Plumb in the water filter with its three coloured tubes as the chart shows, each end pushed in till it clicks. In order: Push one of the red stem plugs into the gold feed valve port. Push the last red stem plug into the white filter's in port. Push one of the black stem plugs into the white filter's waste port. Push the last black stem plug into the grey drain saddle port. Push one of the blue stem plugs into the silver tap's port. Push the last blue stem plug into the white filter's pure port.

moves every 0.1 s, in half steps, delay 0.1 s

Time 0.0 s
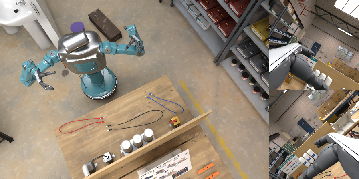C567 R338830406599510497496509401096t515488623i521606624m504606625e257888433 L477843474460512409414531541096t515512623i521394624m504394625e490916522

hold
Lm500502500
Li498500500m500519499
Li496500500m500544485
Li495500500m501555462
Lm502542456
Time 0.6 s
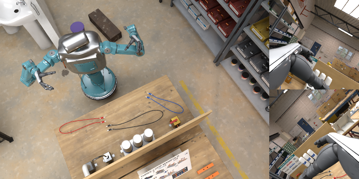C567 R338830406599510497496509401096t515488623i521606624m504606625e257888433 L477843474460512409414531541086t515512623i518395624m504427618e490916522

Li498500500m502519468
Lm501505486
Lm500501493
Li499501500m500500495
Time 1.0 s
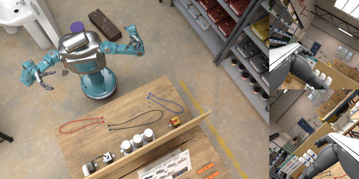C567 R338830406599510497496509401096t515488623i521606624m504606625e257888433 L477843474460512409414531541071t515512623i516395624m506457578e490916522

L487516482t500494501i499506501m500500497
L470542456t500489501i500511501
L467544454t500488501i500514498
L483522476t500489499i500513493
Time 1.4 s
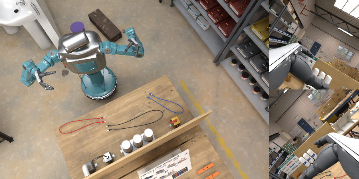C567 R338830406599510497496509401096t515488623i521606624m504606625e257888433 L473848469460512409414531541059t515504624i515404625m506457574e489920521

Lt500489493i500513485
Lt500487486i501512485
Lt500489484i501510490
Lt501491488i502510496
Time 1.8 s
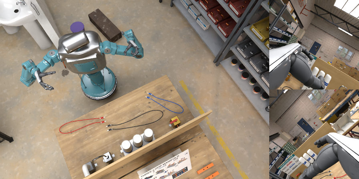C567 R338830406599510497496509401096t515488623i521606624m504606625e257888433 L472850467460512409414531541034t516488615i516422609m506457574e488923520

Lt501489494i501507499
L502500500t501490498i501505500
L505504495t500496499i500504500
L512508488503500504500
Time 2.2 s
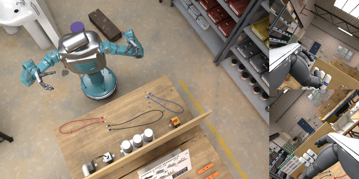C567 R338830406599510497496509401096t515488623i521606624m504606625e257888433 L472850467460512409414531541018t517477607i517431608m506457574e489923520

L521514479505500505500t500501500e496510488
L528522468507500507500t501498500e495514478
L534530457509498509500t501497500e492518473
L539538444512498510500t500500499i500502500e490522471
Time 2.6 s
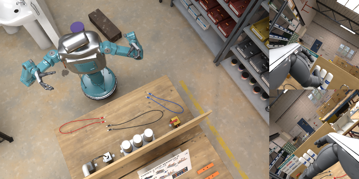C567 R338830406599510497496509401096t515488623i521606624m504606625e257888433 L477853462460514409413525542016t517476606i517433608m506457574e488925517

L539548434514500512500t500498499i501504499m500500498e485524466
L538560422518502512500t499500500i500501500m500499500e484528460
L532570409521502509500t500497500i500502499m500500499e481528452
L520582398525502509500t500499501i499498501m500500501e476528447
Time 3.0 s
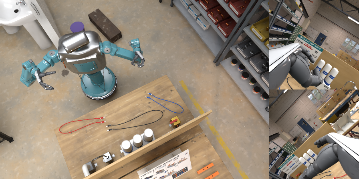C567 R338830406599510497496509401096t515488623i521606624m504606625e257888433 L485865446458521412412513545013t517474606i518435607m506456573e485931510

L507590388527504506500i500498500e472528443
L489598380531508502500e467526438
L470606375534510497500i500499500e462522433
L450610374535514493500e458520431
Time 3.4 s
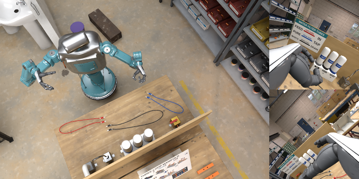C567 R338830406599510497496509401096t515488623i521606624m504606625e257888433 L485886422452538421414499551013t517473607i517433607m506457574e479936498

L430608376537516487500e454516430
L411606383535518479500e450510428
L396600391535522473500e446506429
L383594401534524469500e442502431
